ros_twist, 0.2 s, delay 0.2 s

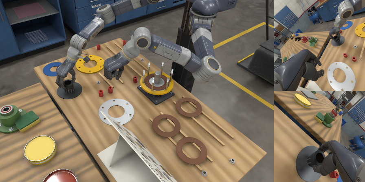R 714 -60 51, 0 0 -100, 98 21 0, 45, tips 15 17 124, 23 77 125, 6 77 125, -10 40 62, -21 40 56. L 572 213 239, 0 0 -100, -88 48 0, 6, tips 15 -32 124, 16 -61 125, 6 -44 74, -10 -40 66, -19 -34 60. Base. Camera 917 896 896, -41 -59 -70, -84 54 4

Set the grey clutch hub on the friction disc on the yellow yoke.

right_twist: {linear: {x: 0.003, y: -0.001, z: 0.055}, angular: {x: 0.00, y: 0.00, z: 0.00}}
right_gripper: {position: 0.030}
right_thumb: {thumb_x: 0.000, thumb_y: 0.000, thumb_z: 0.000}
right_index: {index_x: 0.000, index_y: 0.000, index_z: 0.000}
right_middle: {middle_x: 0.000, middle_y: 0.000, middle_z: 0.000}
right_ring: {ring_x: 0.000, ring_y: 0.004, ring_z: -0.009}
right_little: {little_x: -0.002, little_y: 0.004, little_z: -0.006}
left_twist: {linear: {x: 0.002, y: 0.000, z: -0.001}, angular: {x: 0.00, y: 0.00, z: 0.00}}
left_gripper: {position: 0.005}
left_thumb: {thumb_x: 0.000, thumb_y: 0.000, thumb_z: 0.000}
left_index: {index_x: 0.000, index_y: 0.000, index_z: 0.000}
left_middle: {middle_x: 0.000, middle_y: 0.000, middle_z: 0.000}
left_ring: {ring_x: 0.000, ring_y: 0.000, ring_z: 0.000}
left_little: {little_x: 0.000, little_y: 0.000, little_z: 0.000}
cmd_vel: {linear: {x: 0.000, y: 0.000}, angular: {z: 0.00}}
